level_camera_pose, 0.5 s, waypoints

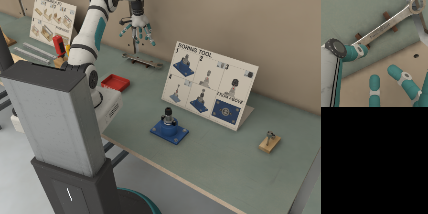R -152 880 1644, 0 100 0, 53 0 85, 44, tips 0 -30 147, 112 -37 129, 17 24 146, -17 24 147, -110 -36 132. Base. Camera 1864, -3 64 76, 100 5 0
R462720661500600500553500585044t500500500i500500500m500500500r500500500l500500500 B500500500

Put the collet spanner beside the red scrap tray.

R462755660500600500552500585044r500500499l497499497
